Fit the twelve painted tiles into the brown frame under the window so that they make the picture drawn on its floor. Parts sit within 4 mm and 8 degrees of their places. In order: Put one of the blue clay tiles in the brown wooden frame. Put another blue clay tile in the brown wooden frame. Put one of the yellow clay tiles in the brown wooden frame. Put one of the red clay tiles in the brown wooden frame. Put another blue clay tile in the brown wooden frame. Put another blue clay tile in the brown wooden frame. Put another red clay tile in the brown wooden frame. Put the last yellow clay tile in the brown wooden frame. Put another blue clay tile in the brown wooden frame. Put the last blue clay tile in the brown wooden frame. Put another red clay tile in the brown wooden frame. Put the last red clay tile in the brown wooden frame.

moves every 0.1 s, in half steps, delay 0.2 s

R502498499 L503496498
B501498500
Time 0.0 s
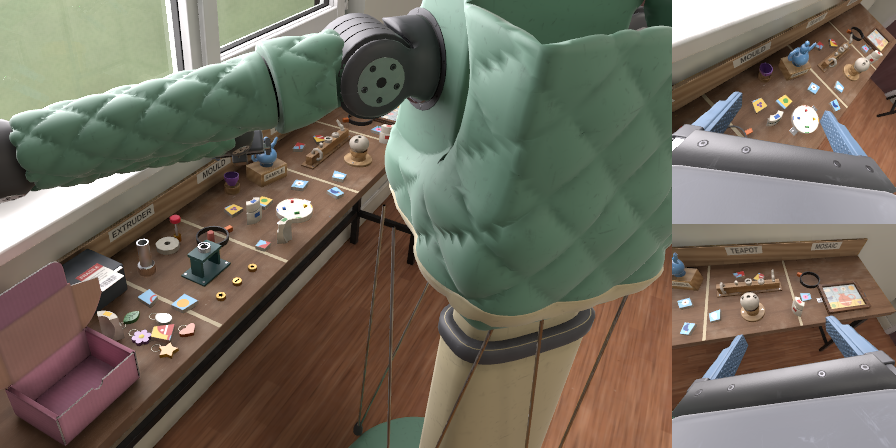C535 R578675663441559555552475582110e689699551 L450677577497564577599490512110e388606433

L502498499 B504493500
L503498500 B508486500
B512480500
B515473500
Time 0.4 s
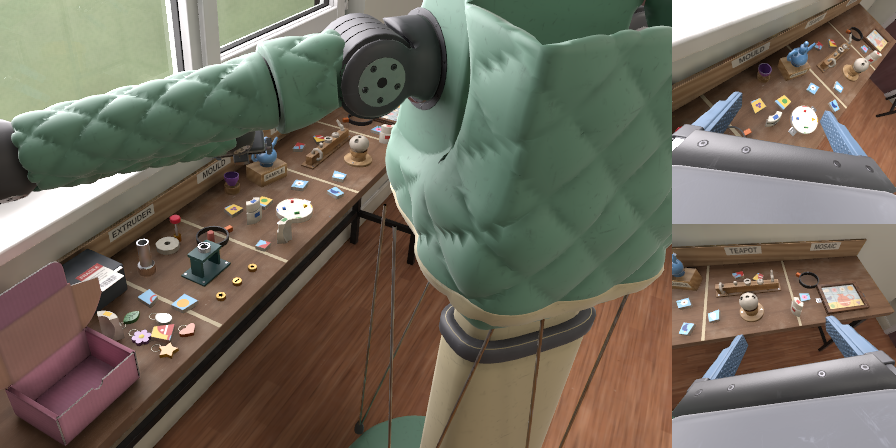C535 R579675664441559555552475582110e690699552 L451677578497564577599489512110e389606434

B519466500
B523460500
R503496498 B526454500
B528451500
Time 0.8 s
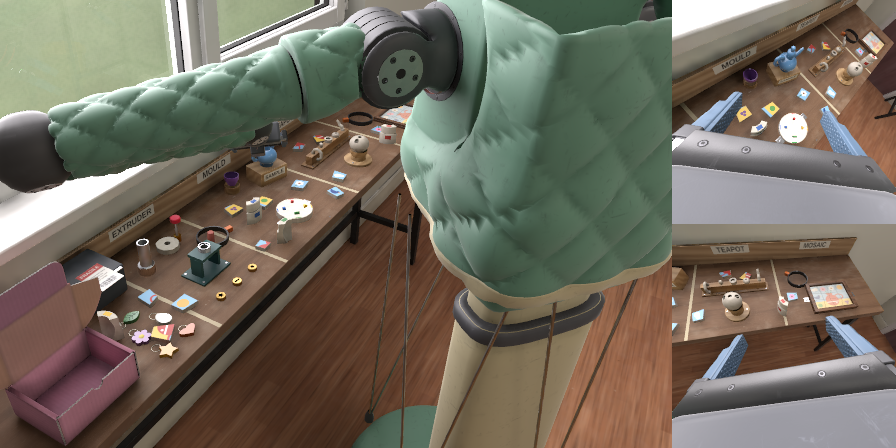C535 R590675678441559555552475582110e701699567 L462677592497564577599490513110e400607448

B530447500
B532443500
B535439501
B535438501
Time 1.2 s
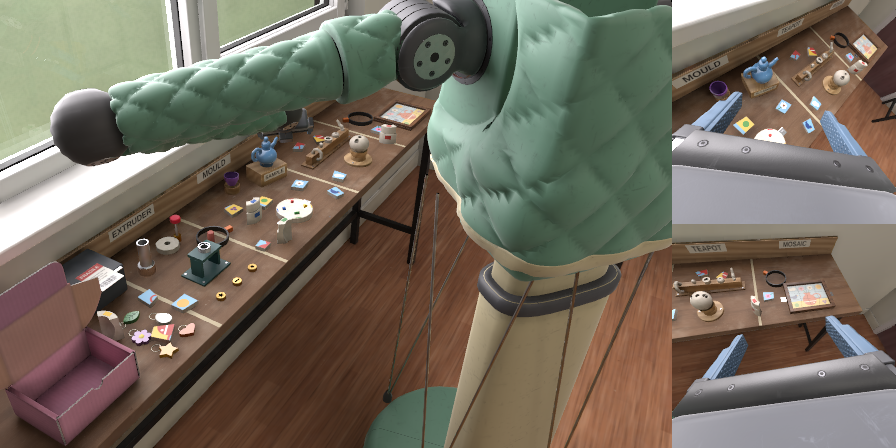C535 R606675698441559555552475582110e717699587 L478677612497564577599490512110e416606468

B536437500
B537435500
B536437500
B535437500
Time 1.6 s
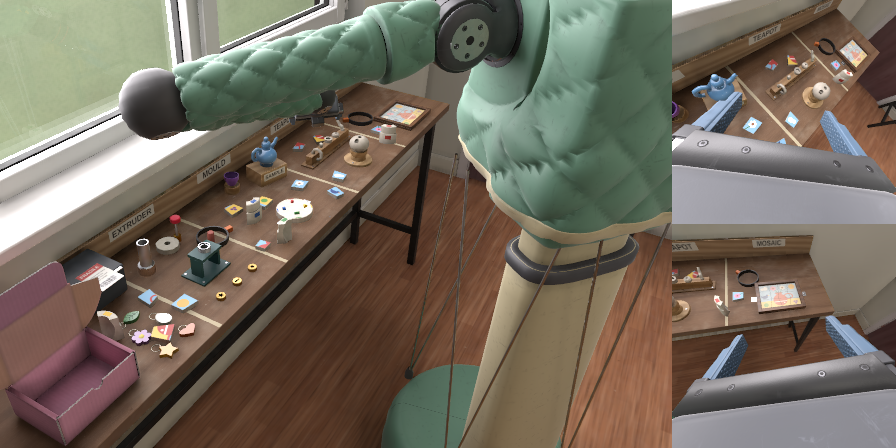C535 R625675723441559555552475582110e735699611 L497677636497564577599490513110e435606492

B533441500
B533442500
B530447500
B528452500
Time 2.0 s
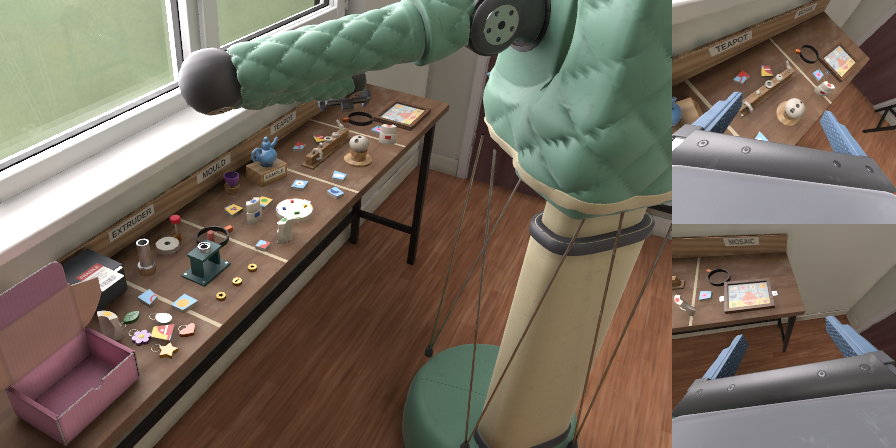C535 R643675746441559555552475582110e754699634 L515677659497564577599490513110e453605515

B525456500
B522460500
B518468500
B515474500
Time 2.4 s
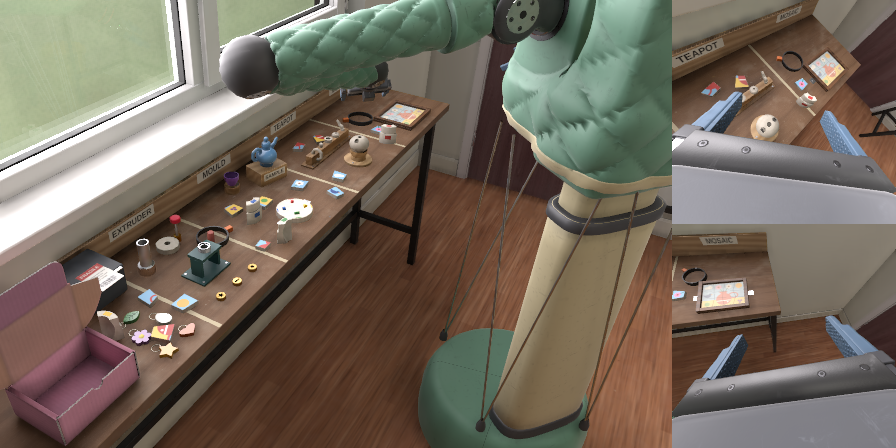C535 R655675762441559555552475582110e765699648 L528677675497564577599490513110e464605529

B511480500
B507487500
hold
hold
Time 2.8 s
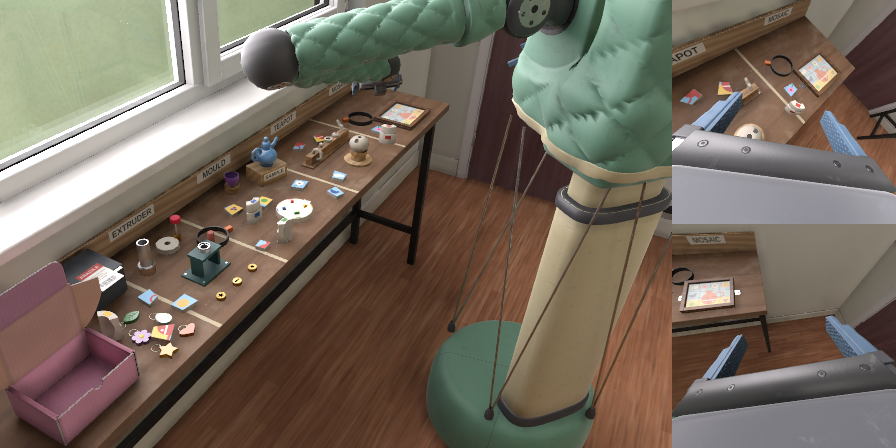C535 R663675771440559555552476582110e773699659 L535677684497564577599490513110e472605539

hold
hold
hold
hold
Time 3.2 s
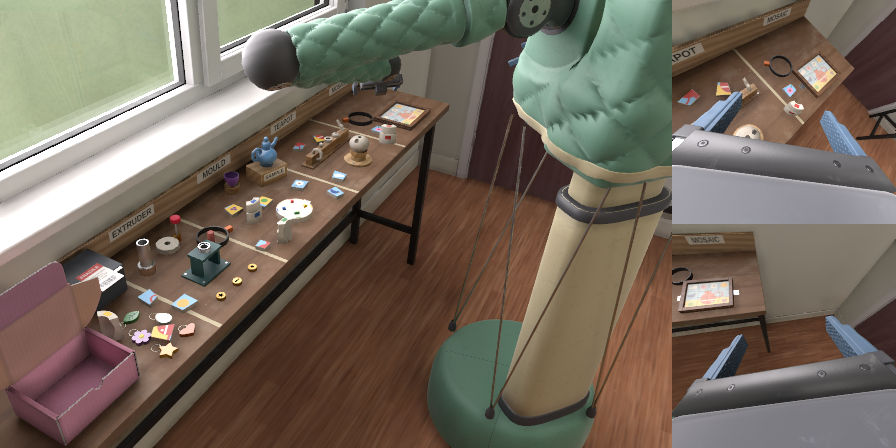C535 R663675771441559555552475582110e774699660 L535677684497564577599490513110e473605541

hold
hold
hold
L494498485500500500460
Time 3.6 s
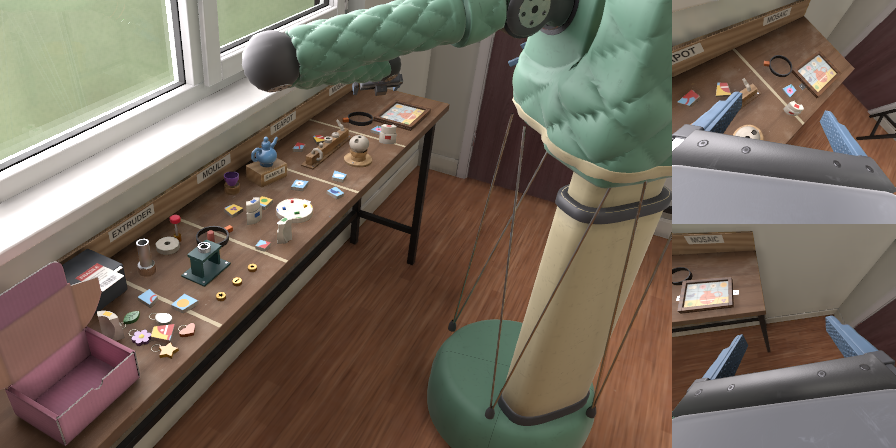C535 R663675772441559555552475582110e774699660 L535677685497564577599490513110e473606541

L485498474499498498460
L477498460498498497460
L471500449496498495460
L464500439496498495470
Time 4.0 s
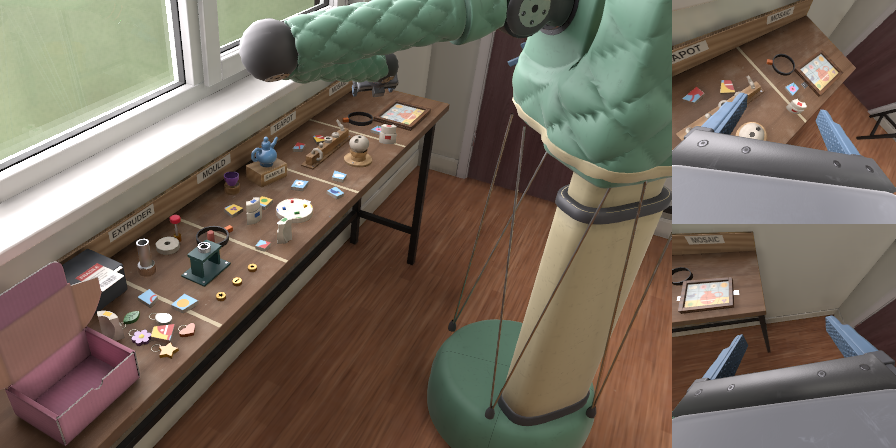C535 R663675771441559555552475582110e774699660 L533677681497565576598489514087e472600540

L458500431498496494500
L449502423495496494500
L448504419495496494500
L445504414495494494500
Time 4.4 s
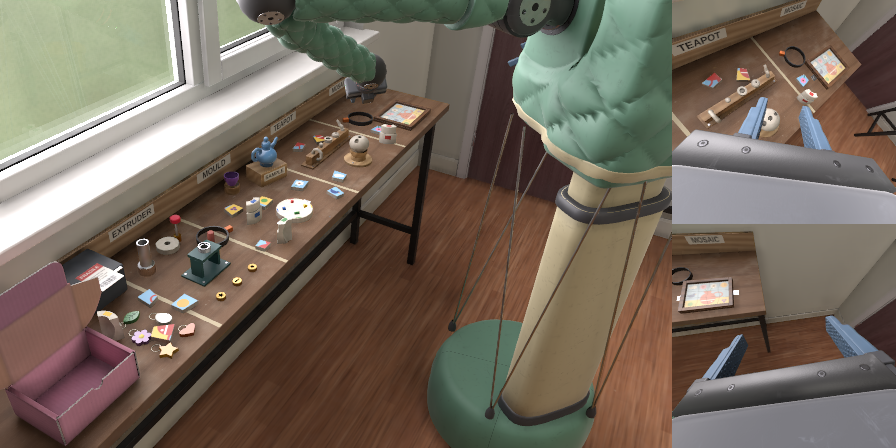C535 R663675771441559555552475582110e774699660 L522678666498567574597484516046e473565539

L442506411494494492500
L440506407494494492500
L440508407494494492500
L445508414492494493500
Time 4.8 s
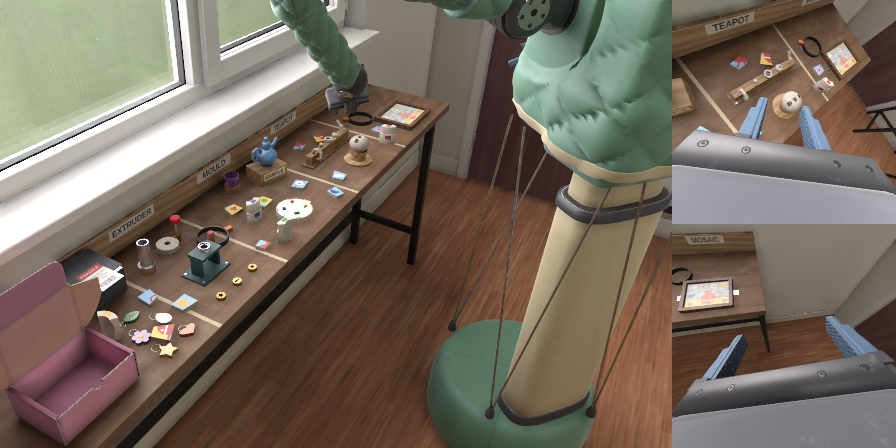C535 R663675771441559555552475582110e774699660 L509680648499570572596480521046e480547531

L450508420494494495500
L453508428494494495500
L457508433492494496500
L457508433492494496500
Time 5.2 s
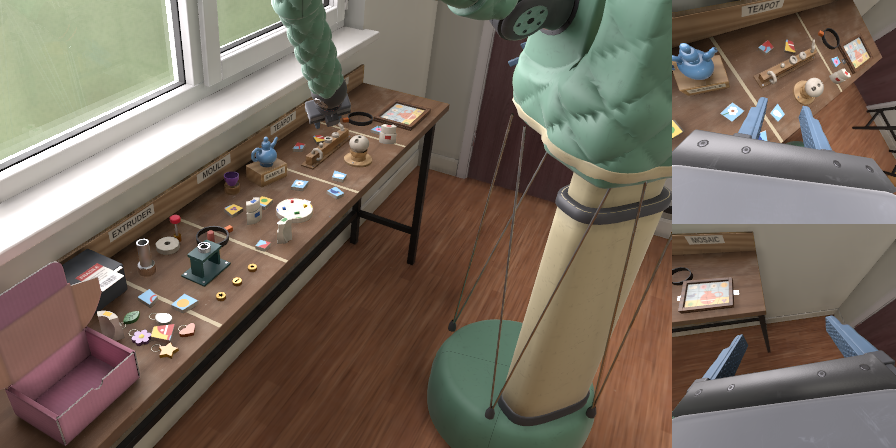C535 R663675771441559555552475582110e774699660 L499682633499572569594477526046e486542521

L455508431494494495500
L454508429494494495500
L451510425491494494500
L446512418488494494500
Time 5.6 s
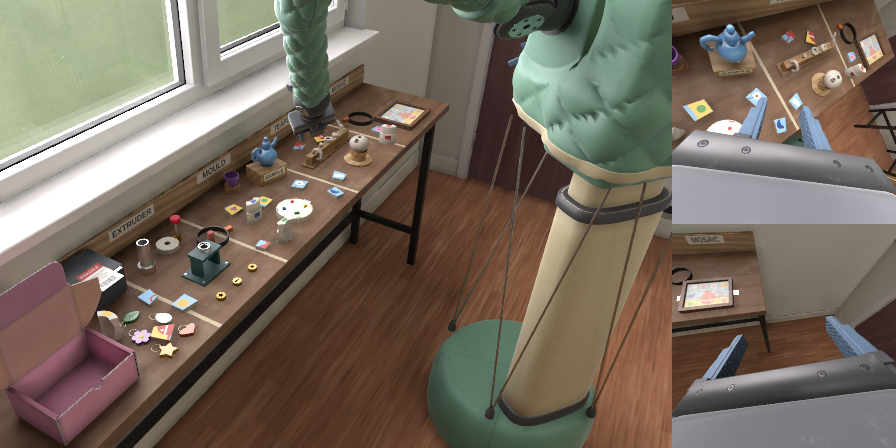C535 R663675771441559555552475582110e774699660 L488685617499576565591474531046e498545502

L442514413488492494500
L437516407488490494500
L437516407488490494500
L436516405485490494500
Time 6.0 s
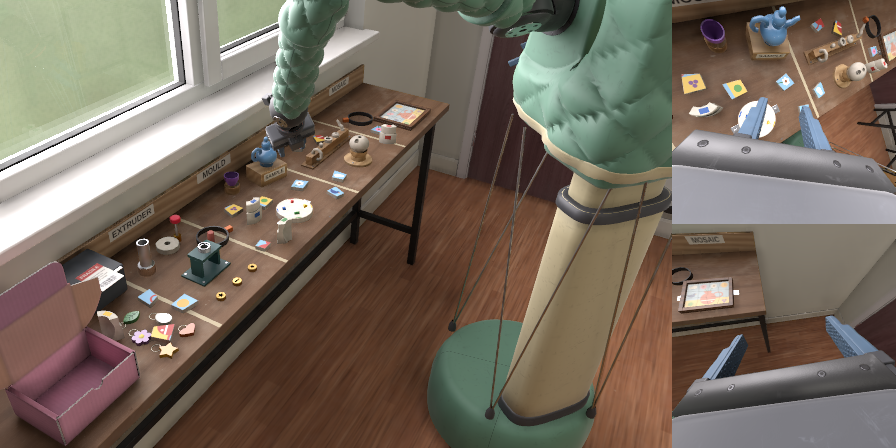C535 R663675771441559555552475582110e774699660 L476688601499581559589473538046e505547494

L436518405484492495500
L435520404481490494500
L435520404481488494500
L433518405481488494500
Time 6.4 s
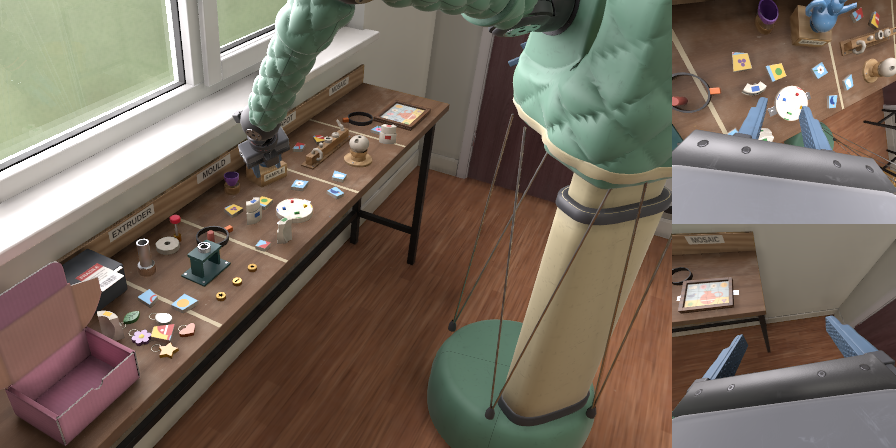C535 R663675771441559555552475582110e774699660 L462692581499587550585474546046e510547489

L437518407481490494500
L437520407479490496500
L436522405479488496500
L436524405479488496500
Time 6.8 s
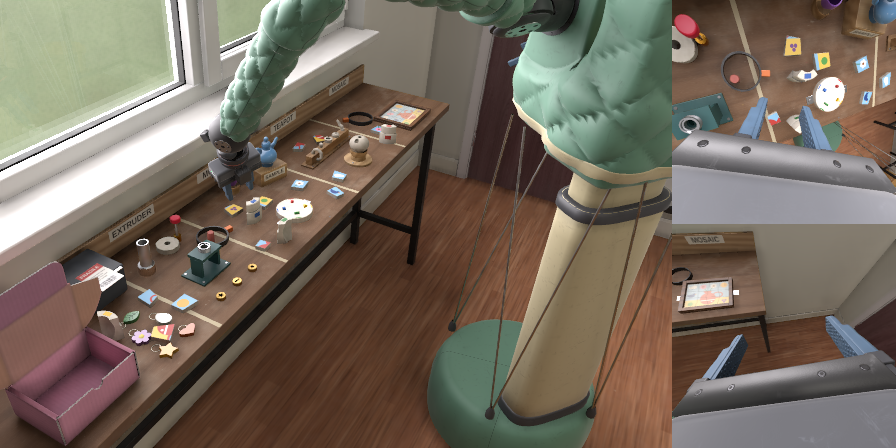C535 R663675771441559555552475582110e774699660 L448697561500593537579477557046e507546492

L438526404480488497500
L437528407479490498500
L438530409480490500500
L441534409482490499500e466540525
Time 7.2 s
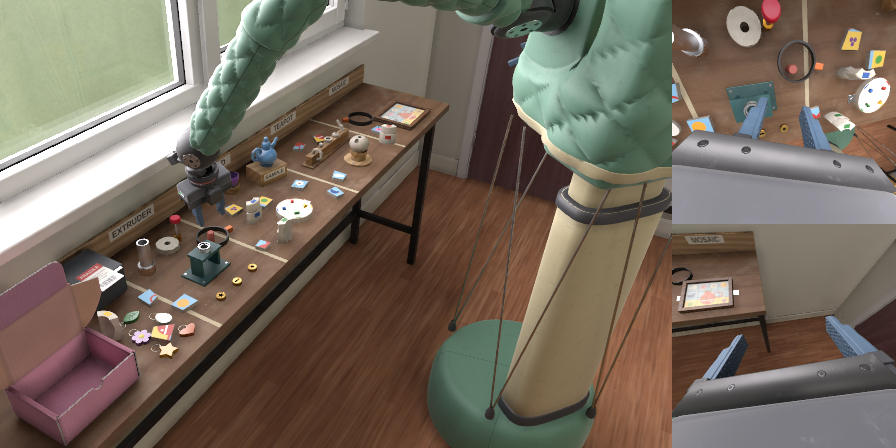C535 R663675771441559555552475582110e774699660 L431704539500598521573485567046e500548499

L442538406483490498500
L443542415484492499500
L446546418486492501500
L452548423487494502500
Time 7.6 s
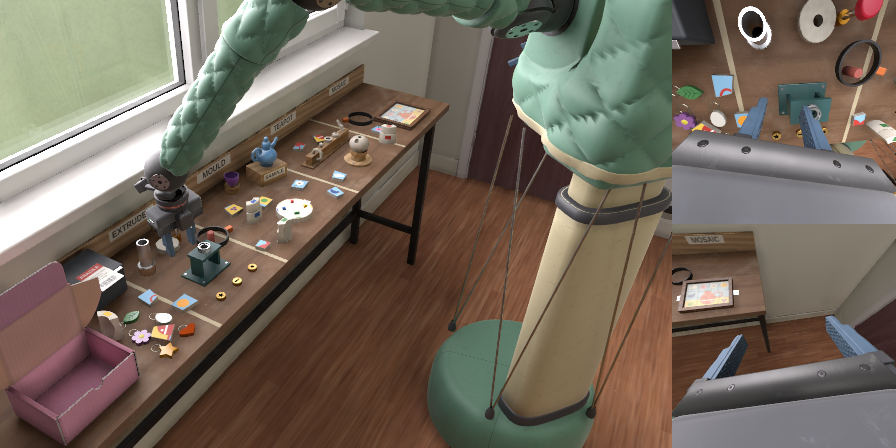C535 R663675771441559555552475582110e774699660 L418713520501600510568492573046e493557504

L461544435488496501500
L469536449491496502500
L477526462
L488514477497498502500
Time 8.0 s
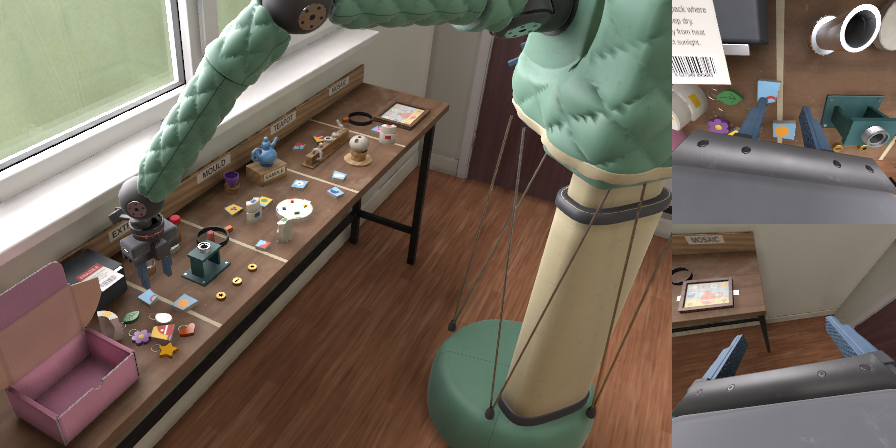C535 R663675771441559555552475582110e774699660 L409722507501600502565498576046e488566509

L496506488
hold
hold
hold
